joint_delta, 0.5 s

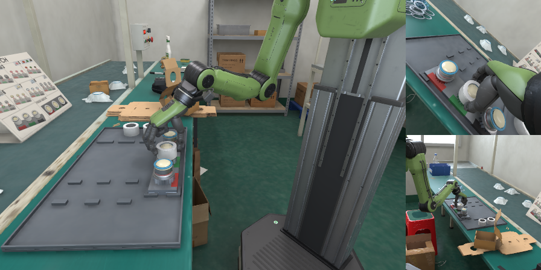R joints 0 12 109 -74 23, 483 -243 828, 1 2 -100, 95 -32 0, 53, tips 15 12 124, 24 80 125, 6 80 124, -10 43 56. Torso joints 747. Base. Camera 768 289 1150, -56 -71 -43, -79 61 1

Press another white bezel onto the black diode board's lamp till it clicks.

R499500499501500514t500494500i500507500m500506500r500499505
